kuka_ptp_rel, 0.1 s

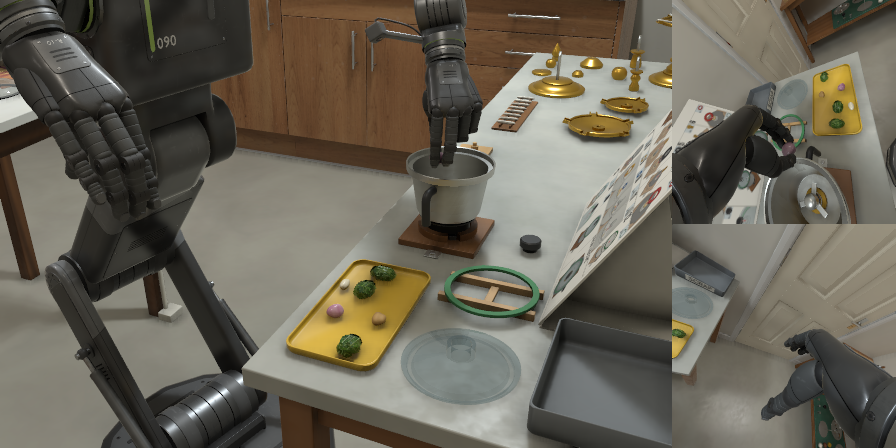R joints 50 76 -25 117 -107 86 -148, 424 -379 320, 0 0 -100, 100 0 0, 96, tips 15 -12 123, 21 106 124, 4 106 125, -13 107 122, -28 104 102. L joints 104 57 -116 117 77 -38 21, 437 162 178, 0 0 -100, -70 71 0, 14, tips 15 -29 125, 24 -58 126, 7 -57 125, -10 -42 56, -22 -42 51. Torso joints 340. Base. Camera 991 -700 584, -59 67 -46, 76 65 -3

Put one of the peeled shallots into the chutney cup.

R: PTP_REL {A1 0.27, A2 -0.09, A3 0.04, A4 -0.07, A5 0.08, A6 0.26, A7 -0.06}
L: PTP_REL {A1 1.30, A2 3.56, A3 -1.39, A4 0.27, A5 2.57, A6 -0.05, A7 -4.46}
L: GRIP(0.4)
SET_torso({t1 -1.3})
